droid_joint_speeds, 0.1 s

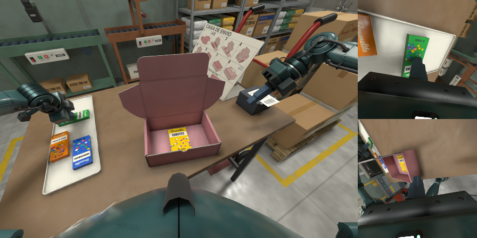R joints 101 60 -102 85 -45 80 -171, 478 -250 160, -11 63 -76, 15 -75 -64, 0. L joints 94 71 -111 94 -120 54 -27, 540 476 33, 48 24 -84, 76 37 54, 0. Torso joints 321. Base. Head 0 46. Camera 110 0 450, 70 0 -72, 0 -100 0

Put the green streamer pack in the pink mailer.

[0.00, 0.01, 0.00, 0.00, 0.00, 0.00, -0.01, 1.00, 0.13, 0.00, 0.11, -0.05, 0.29, 0.18, -0.26, 0.64, 0.000, 0.000, 0.000, 0.00, 0.00, 0.00]
